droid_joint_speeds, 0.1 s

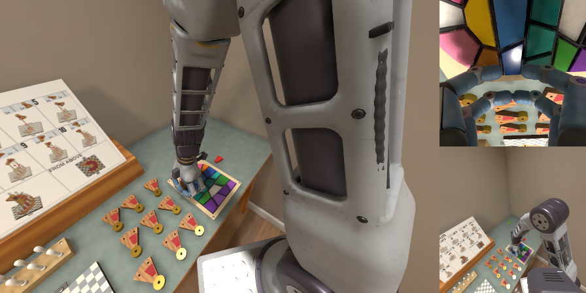R joints -30 23 133 25 28 149, 609 234 827, -13 15 -98, -78 -63 1, 22, tips 18 -20 131, 18 18 132, -18 7 128, -18 -9 128. Torso joints 346. Base. Head -12 44. Camera 313 173 1322, 70 -15 -70, -21 -98 0

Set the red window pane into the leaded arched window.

[0.20, -0.16, -0.19, -0.41, 0.48, -0.52, 0.74, 0.000, -0.027, -0.002, 0.000, 0.032, -0.005, 0.000, 0.053, 0.003, 0.000, -0.039, 0.003, 0.000, 0.000, 0.000, 0.00, 0.00, 0.00]
